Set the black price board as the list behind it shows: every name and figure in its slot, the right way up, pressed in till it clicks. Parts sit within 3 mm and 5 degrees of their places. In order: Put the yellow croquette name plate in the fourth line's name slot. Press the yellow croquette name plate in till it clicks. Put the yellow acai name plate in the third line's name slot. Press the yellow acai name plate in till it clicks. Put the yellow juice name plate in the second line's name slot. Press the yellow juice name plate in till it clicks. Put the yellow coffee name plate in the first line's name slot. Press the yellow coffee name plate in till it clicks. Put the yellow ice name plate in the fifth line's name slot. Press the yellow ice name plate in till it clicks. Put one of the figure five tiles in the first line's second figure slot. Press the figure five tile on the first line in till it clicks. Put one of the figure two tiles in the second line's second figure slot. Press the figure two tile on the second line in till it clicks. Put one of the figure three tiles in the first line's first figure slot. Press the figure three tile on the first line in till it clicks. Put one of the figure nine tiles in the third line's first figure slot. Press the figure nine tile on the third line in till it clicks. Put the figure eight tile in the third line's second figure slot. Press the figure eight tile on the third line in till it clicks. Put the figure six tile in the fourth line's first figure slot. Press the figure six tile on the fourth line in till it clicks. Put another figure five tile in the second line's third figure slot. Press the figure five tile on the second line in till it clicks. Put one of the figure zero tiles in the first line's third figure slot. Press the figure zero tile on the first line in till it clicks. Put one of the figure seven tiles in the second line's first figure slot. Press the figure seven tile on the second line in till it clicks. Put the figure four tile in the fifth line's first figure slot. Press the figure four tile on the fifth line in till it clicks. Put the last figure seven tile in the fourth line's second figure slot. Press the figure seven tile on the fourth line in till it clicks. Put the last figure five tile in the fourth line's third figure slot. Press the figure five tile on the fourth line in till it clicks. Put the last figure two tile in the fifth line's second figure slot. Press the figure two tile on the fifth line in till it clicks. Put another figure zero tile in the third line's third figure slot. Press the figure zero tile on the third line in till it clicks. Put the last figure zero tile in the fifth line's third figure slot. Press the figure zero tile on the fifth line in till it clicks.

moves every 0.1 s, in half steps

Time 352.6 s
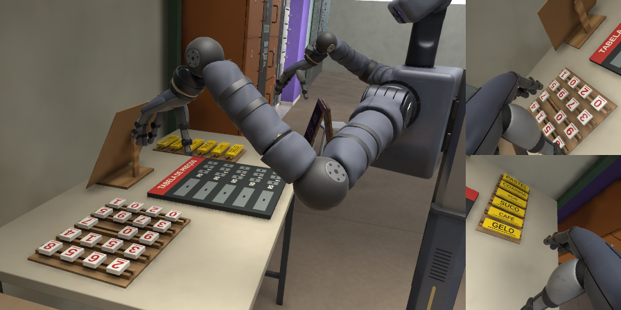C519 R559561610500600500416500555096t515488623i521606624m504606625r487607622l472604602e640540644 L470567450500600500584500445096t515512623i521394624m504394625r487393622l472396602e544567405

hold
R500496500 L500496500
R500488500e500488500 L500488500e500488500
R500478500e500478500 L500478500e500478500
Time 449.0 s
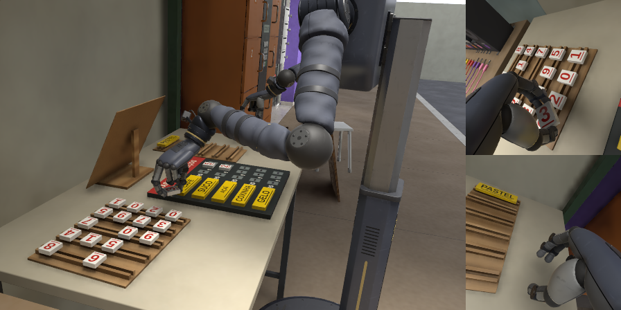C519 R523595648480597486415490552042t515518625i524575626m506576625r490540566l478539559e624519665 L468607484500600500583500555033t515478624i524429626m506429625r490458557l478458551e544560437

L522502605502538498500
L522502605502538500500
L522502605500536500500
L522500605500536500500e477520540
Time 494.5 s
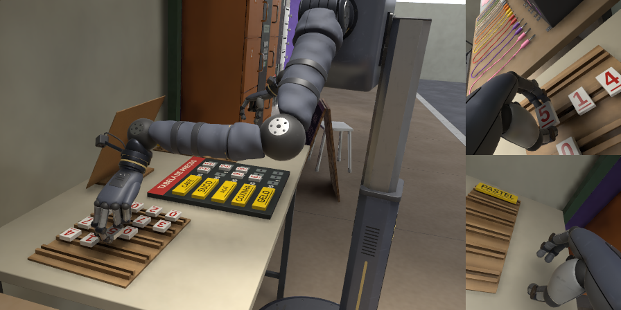C519 R523595647480597486415490552042t515518625i524575626m506576625r490540566l478539559e624519665 L444612436500600500534500594033t515478624i523429626m506429625r491460561l480461555e530556436

L531456570500520500500r500500497l500500498e521494484
L537476587500528500500e523498490
L542492597500530498500r500499497l500499498e522506498
L544500601500530498500e521512506
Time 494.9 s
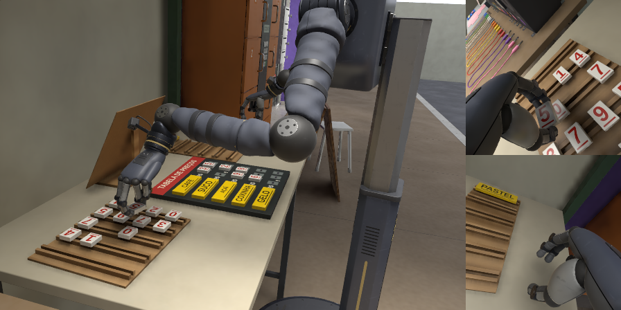C519 R523595648480597486415490552042t515518625i524575626m506576625r490540566l478539559e624519665 L452607455500600500553500585033t515478624i523429626m506429625r491460558l479460553e535556434

L542502599500532500500e517512509
L542504599500532500500r499499499l500499499e513512511
L544504599502530500500e507514515
L542502599502530500500
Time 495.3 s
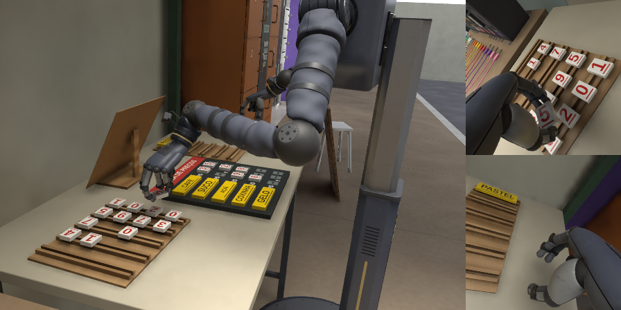C519 R523595648480597486415490552042t515518625i524575626m506576625r490540566l478539559e624519665 L462608477500600500571500570033t515478624i523429626m506429625r490459557l478459552e538559437

L542500599500532500500r500498499l500499499
L542502599500532500500
L542502599502530498500e496520530
L542502599502530498500e492520533
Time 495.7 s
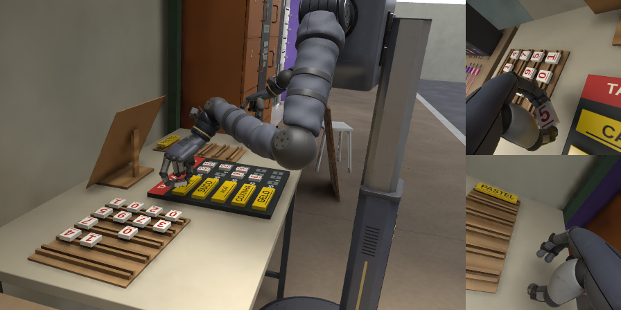C519 R523595648480597486415490552042t515518625i524575626m506576625r490540566l478539559e624519665 L471608499500600500586500551033t515478624i523429626m506429625r490457556l478458551e538563443

L544502599500532500500e495520537
L544502599500532500500e495522540
L542502599502530500500e493522545
L542502599502530500500e494522549
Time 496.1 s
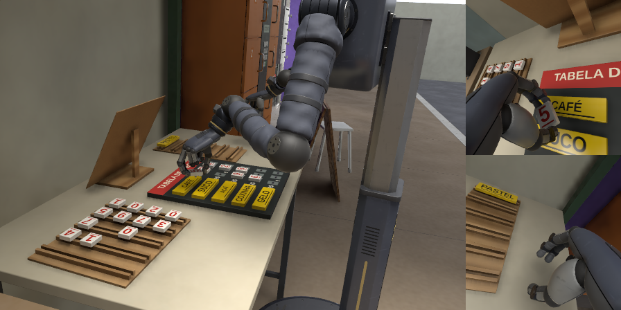C519 R523595648480597486415490552042t515518625i524575626m506576625r490540566l478539559e624519665 L480608521500600500595500530033t515478624i523429626m506429625r490457556l478458551e536568452

L542502599500530500500e494520553
L544502599500530500500e494520555
L544500599502532500500
L544502599502532498500
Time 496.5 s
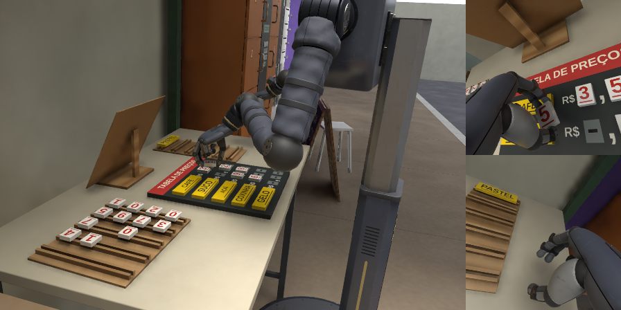C519 R523595648480597486415490552042t515518625i524575626m506576625r490540566l478539559e624519665 L490609543500600500600500506033t515478624i523429626m506429625r490457556l478458551e535572465

L542502599500530498500
L542500599500530500500e491510563
L542504597502532500500e488506559
L541508595502532500500e495504561
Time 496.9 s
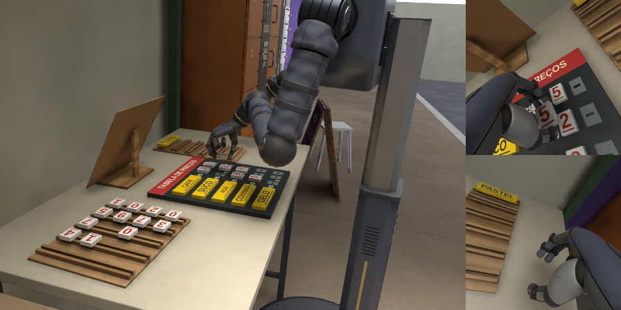C519 R523595648480597486415490552042t515518625i524575626m506576625r490540566l478539559e624519665 L499610564500600500599500483033t515478624i523429626m506429625r490457556l478458551e534575479

L536518579500524500500e500504552
L522532550502516500500
L510532523502508500500
L504516506
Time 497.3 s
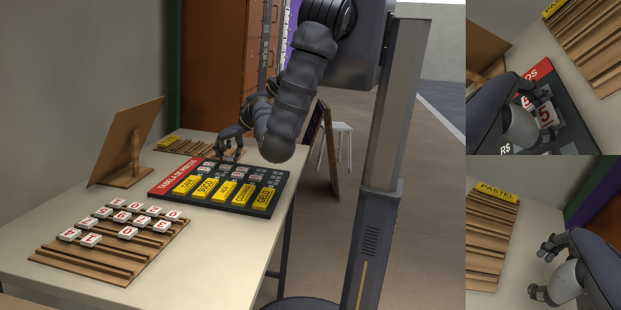C519 R523595648480597486415490552042t515518625i524575626m506576625r490540566l478539559e624519665 L504615574500600500596500472033t515478624i523429626m506429625r490457556l478458551e534575487

hold
hold
hold
L498506502
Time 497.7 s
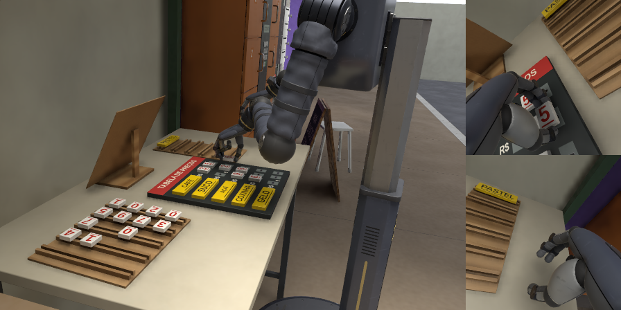C519 R523595648480597486415490552042t515518625i524575626m506576625r490540566l478539559e624519665 L504615574500600500596500473033t515478624i523429626m506429625r490457556l478458551e534575486

L498510502
L500512500500502500500
L500514500
L500514500
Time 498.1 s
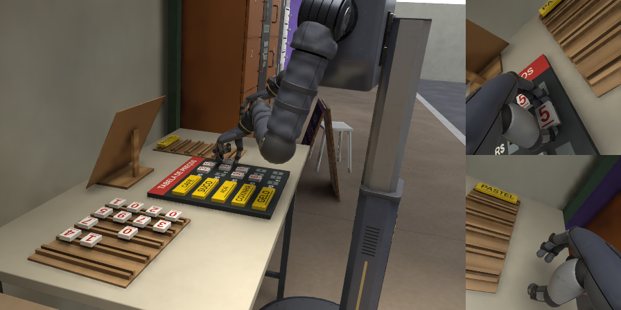C519 R523595648480597486415490552042t515518625i524575626m506576625r490540566l478539559e624519665 L504618575500600500596500472033t515478624i523429626m506429625r490457556l478458551e534576486

L500510500
hold
hold
Lt500491498i500504499m500504499
L500502500t500497500i500501500m500502500
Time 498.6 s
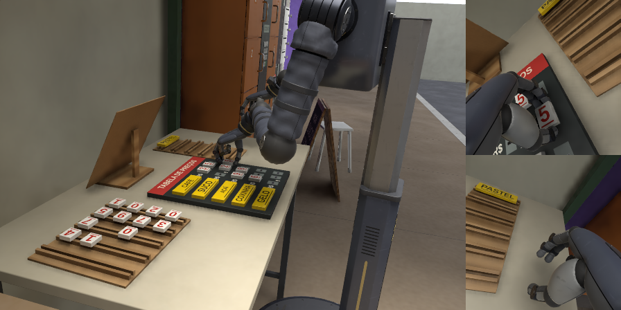C519 R523595648480597486415490552042t515518625i524575626m506576625r490540566l478539559e624519665 L504619574500600500596500472034t515478624i524429625m506429625r490457556l478458551e535576486

Lt500501500i500499500m500499500
Lt500502500i500498500m500498500
Lt500503500i500497500m500497500
Li500497500m500497500
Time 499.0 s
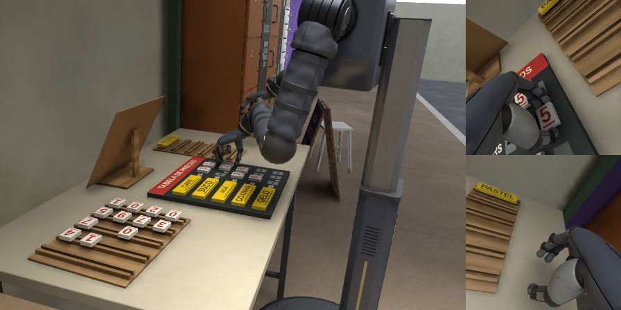C519 R523595648480597486415490552042t515518625i524575626m506576625r490540566l478539559e624519665 L504619575500600500596500472039t515481625i524427626m506427625r490457556l478458551e535576486

Lr500501501l500501501
Lr500501502
Lr500503503l501502505
Lr500502503
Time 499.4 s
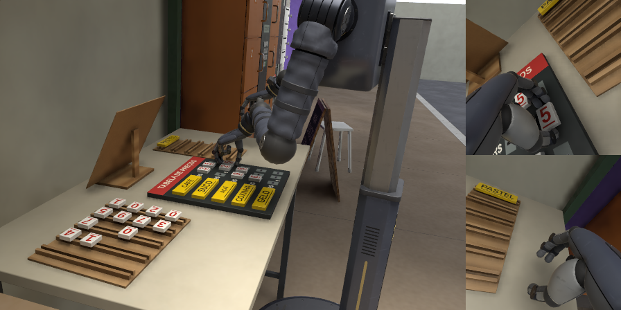C519 R523595648480597486415490552042t515518625i524575626m506576625r490540566l478539559e624519665 L504619575500600500596500472042t515482625i524425626m506425625r490459559l478460554e535576486

L500496500r500502503
L500482500r500499504l500500503
L496470500r500500504
L476476506503498510500r500499503
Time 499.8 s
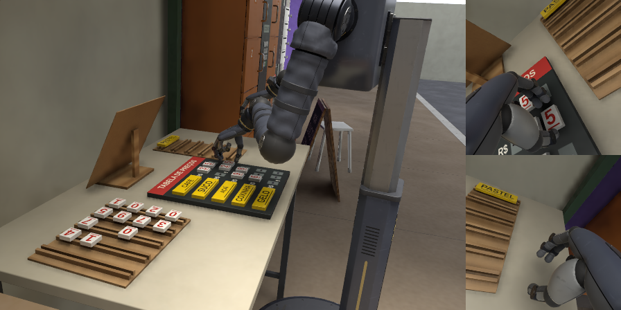C519 R523595648480597486415490552042t515518625i524575626m506576625r490540566l478539559e624519665 L503615575499600500596501472042t515482625i524425626m506425625r490460563l478461558e534576487

L457490509506498520500r500500502l500500502
L468510506505500514500r500500502e486496497
L488524501e492498497
L498528498
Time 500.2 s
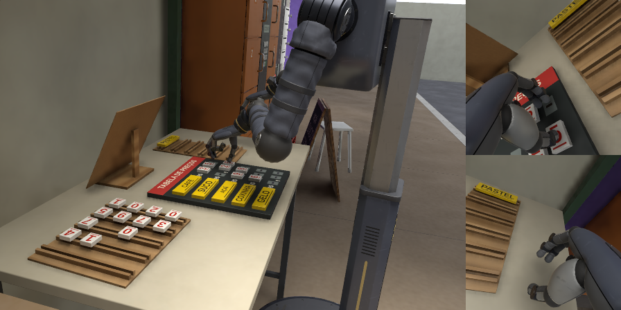C519 R524595648480597486415490552042t515518625i524575626m506576625r490540566l478539559e624519665 L497616577491600504596510472043t514483624i524425626m506425625r490460565l478461559e532575487

L500536496t501498500r500500501
L500538496t502498500
hold
Lt504500501
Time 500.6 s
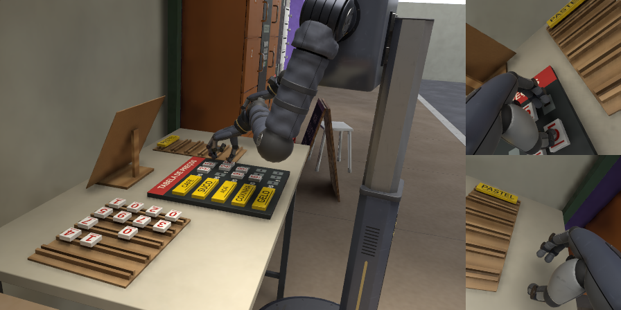C519 R524595647480597486415490552042t515518625i524575626m506576625r490540566l478539559e624519665 L498616577492600504596509472041t512481623i524425626m506425625r490460566l478461559e532575487

Lt505500502
L496530494
L496508494t506500502
L495482490498496506500
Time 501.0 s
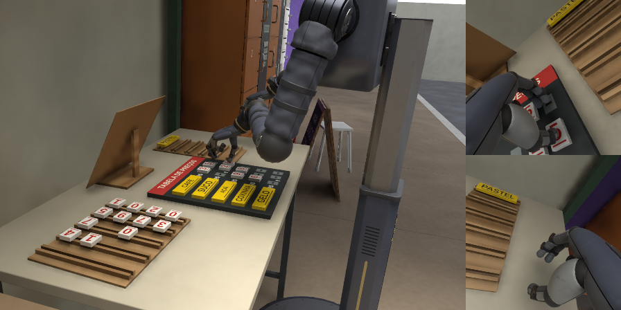C519 R524595647480597486415490552042t515518625i524575626m506576625r490540566l478539559e624519665 L497616576493600503596508472041t516481625i524425626m506425625r490460566l478461559e532575487

L486460471500490506500t504501501
L478450444500482502500t499500500e496496468
L474464420500474500500t497500499e498494454
L467484406502468498500e504494446
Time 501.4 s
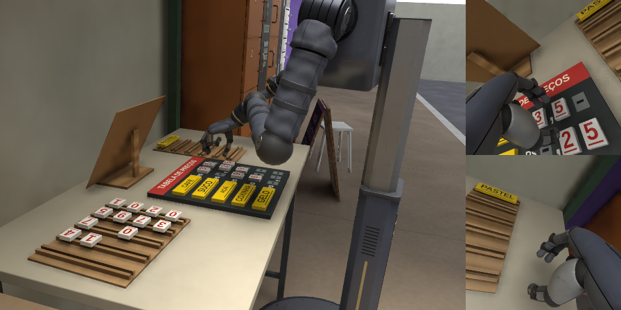C519 R524595648480597486415490552042t515518625i524575626m506576625r490540566l478539559e624519665 L492607563491600502599509488041t516481625i524425626m506425625r490460566l478461559e532575481

L462496401502466498500e508494443
L460500401500466498500e510492443
L460502403500466498500e510490447
L462502403500466498500e508488449
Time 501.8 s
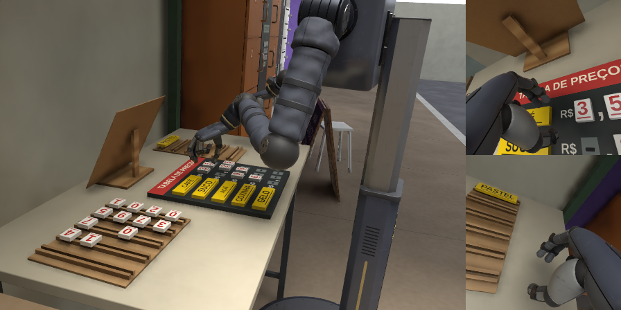C519 R523595648480597486415490552042t515518625i524575626m506576625r490540566l478539559e624519665 L483607541493600501599507514042t515482624i524425626m506425625r490460566l478461559e534573468

L462500403500466498500e508488451
L462500401500466498500e508486453
L462502401500466498500e506486453
L462502403500466498500e507484457
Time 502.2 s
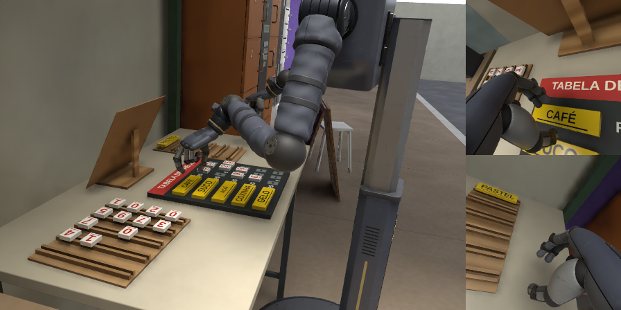C519 R523595648480597486415490552042t515518625i524575626m506576625r490540566l478539559e624519665 L475607519494600500592505539042t515482624i524425626m506425625r490460566l478461559e535570457

L462502403500466498500e507484459
L462502403500466498500e505484463
L462500403500468498500e503484466
L462500403500468498500e504484470
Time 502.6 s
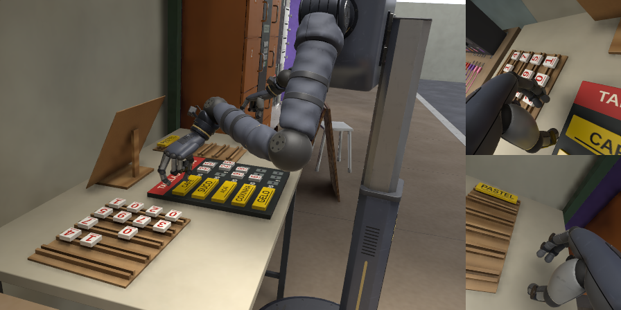C519 R523595648480597486415490552042t515518625i524575626m506576625r490540566l478539559e624519665 L467607497496600499580503560042t515482624i524425626m506425625r490460566l478461559e536566448

L460502401500466500500e502484474
L460502401500466498500e498486476
L462500403500466498500e494486480
L462500403500466498500e493488485
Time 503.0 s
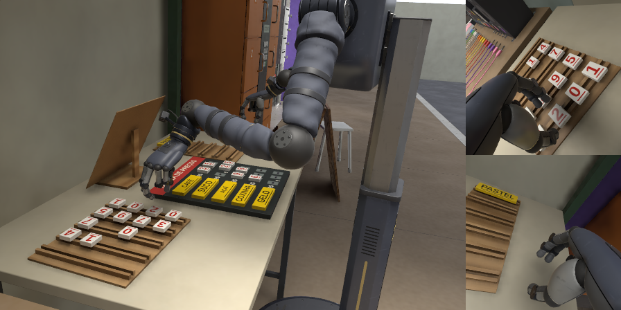C519 R523595648480597486415490552042t515518625i524575626m506576625r490540566l478539559e624519665 L458608476498600499561502579042t515482624i524425626m506425625r490460566l478461559e536563443

L462500403500466498500e491488487
L462502403502468498500e485490489
L462506403500468498500e483490493
L465514408500468498500e480492500
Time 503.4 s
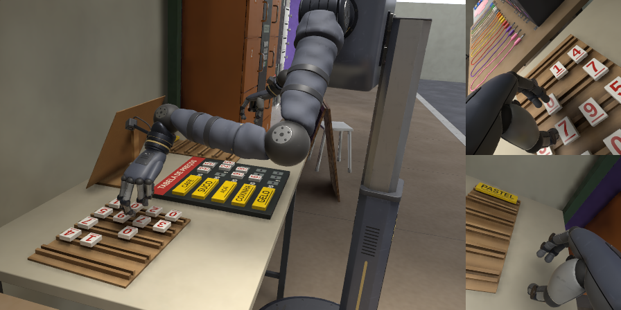C519 R523595648480597486415490552042t515518625i524575626m506576625r490540566l478539559e624519665 L450609454500600500540500592042t515482624i524425626m506425625r490460566l478461559e533560441

L475528436500478500500
L487536467500488500500
L497524488
hold
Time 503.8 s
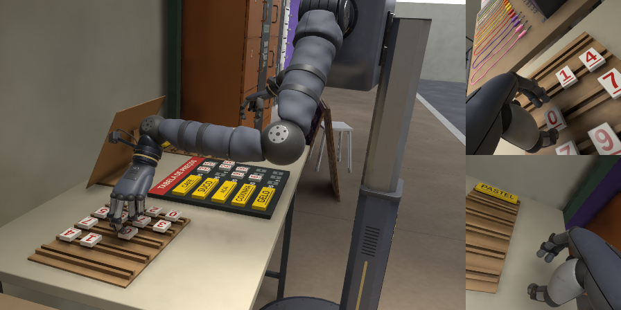C519 R523595648480597486415490552042t515518625i524575626m506576625r490540566l478539559e624519665 L447615447500600501532499595042t515482624i524425626m506425625r490460566l478461559e531560442

L500502502
hold
L500502500
L500516498
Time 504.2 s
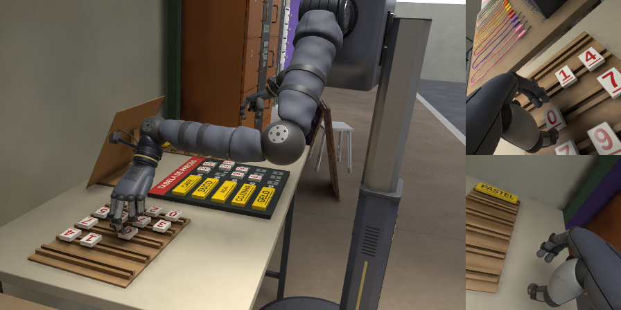C519 R523595648480597486415490552042t515518625i524575626m506576625r490540566l478539559e624519665 L447615447500600500532500595042t515482624i524425626m506425625r490460566l478461559e531560442

L500530496500498500500
L500530498
L500520500
L500510500
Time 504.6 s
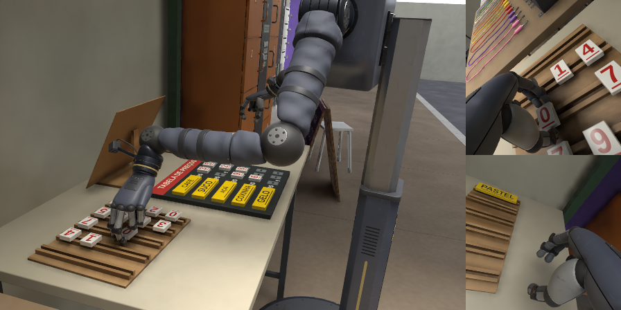C519 R523595648480597486415490552042t515518625i524575626m506576625r490540566l478539559e624519665 L447621447500600500531500595042t515482624i524425626m506425625r490460566l478461559e531562444

L500504500
hold
hold
Lt500496500i500505500m500504500
Lt500495500i500506500m500505500
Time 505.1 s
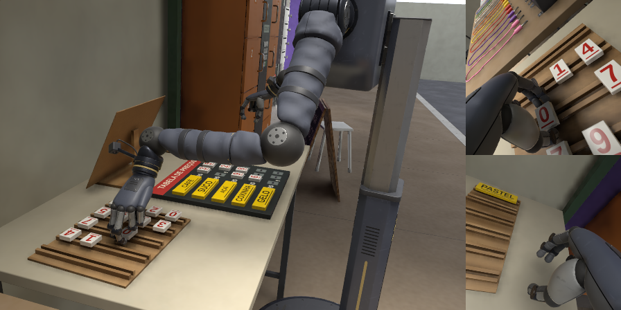C519 R523595648480597486415490552042t515518625i524575626m506576625r490540566l478539559e624519665 L447621447500600500531500595040t515481624i524426626m506426625r490460566l478461559e531562444

Li500506500m500505500
Lt500501500m500505500
Lt500497499m500501499
Lt501492499i499504499m500502499r500500498l501500499
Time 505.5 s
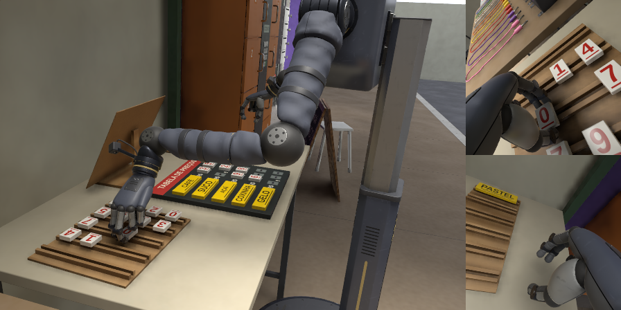C519 R523595648480597486415490552042t515518625i524575626m506576625r490540566l478539559e624519665 L447621447500600500531500595036t515481624i524430626m506430626r490460566l478461559e531562444

Lt501486498i499505499m500503499r500500497l501500497
Lm500504499
L500494500i500507498m500506498r500500497l501500497
L500472500t501488498r500500497
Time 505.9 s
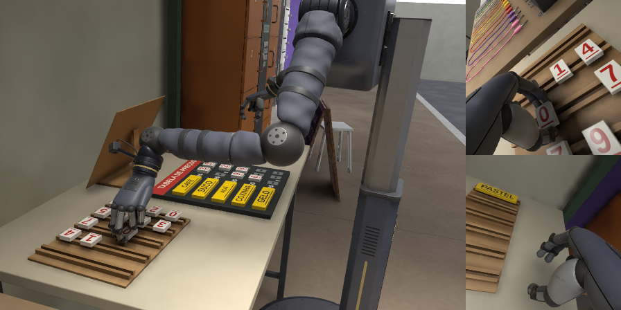C519 R523595648480597486415490552042t515518625i524575626m506576625r490540566l478539559e624519665 L447621447500600500531500595034t515478624i524430626m506430625r490460563l479460556e531562444

L502448504500502500500l500500498
L510442527500510500500r500500497l500500498
L518448555500518500500e507494485
L524466578500526500500m500505499r500499497l500499498e508498493
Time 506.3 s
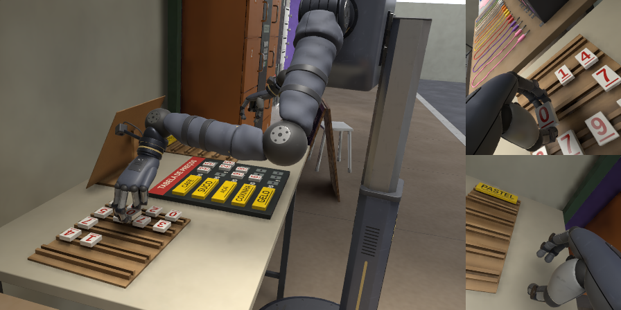C519 R523595647480597486415490552042t515518625i524575626m506576625r490540566l478539559e624519665 L449609453500600500538500592033t515479624i524431625m506430625r491460559l479460554e532560441

L529484594500532500500e510506505
L532496602500534500500e509512513
L532502602500534500500r499499498l500499498e505514516
L532502600500534500500e501512518
